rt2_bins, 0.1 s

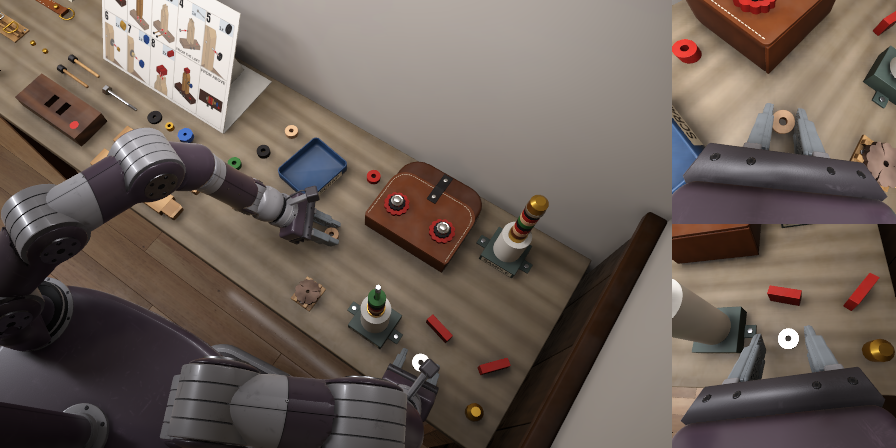R 301 -434 51, 68 -1 -73, -1 -100 1, 55. L 487 -154 19, 25 -66 -71, -94 -35 0, 31. Base. Camera 99 -408 1104, 35 22 -91, 45 -89 -4

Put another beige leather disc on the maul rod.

0 128 128 128 128 128 128 105 128 128 128 128 128 128 199 128 128 128
